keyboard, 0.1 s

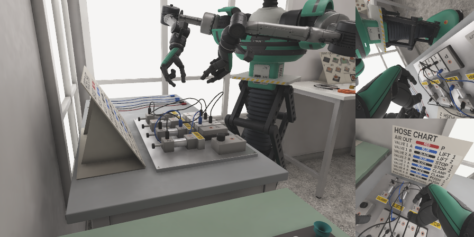R 2 157 936, 42 85 -33, -89 31 -33, 14, tips 16 26 124, 15 68 125, 7 43 74, -10 40 66, -22 39 59. L 108 137 883, -72 65 23, -59 -41 -69, 15, tips 15 -26 124, 15 -67 125, 7 -43 74, -10 -40 66, -21 -39 59. Base. Camera 365, 0 31 95, 100 0 0

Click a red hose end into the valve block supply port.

R> d2 r1 w8 i1 e6 l2 x1
